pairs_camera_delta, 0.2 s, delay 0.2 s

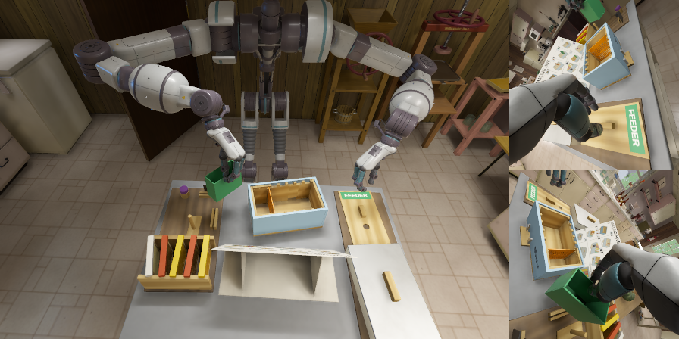R -94 18 941, -20 82 53, 77 47 -43, 0, tips 23 50 153, 30 69 153, 5 66 153. L 430 52 1047, 14 82 56, 88 -37 31, 31, tips 21 -32 153, 30 -84 155, 6 -84 154. Base. Camera 954, 0 -68 -73

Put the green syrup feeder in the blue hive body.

R: position x=+51 y=+0 z=-5 rotation rx=+0.0 ry=-11.7 rz=-13.2 thumb thumb_x=+2 thumb_y=+20 thumb_z=-8 index index_x=+0 index_y=-11 index_z=-4 middle middle_x=+1 middle_y=-8 middle_z=-4 | L: position x=+0 y=+0 z=-1 rotation rx=-0.1 ry=+0.0 rz=+0.0 grip=-1 thumb thumb_x=+0 thumb_y=+0 thumb_z=+0 index index_x=+0 index_y=+0 index_z=+0 middle middle_x=+0 middle_y=+0 middle_z=+0
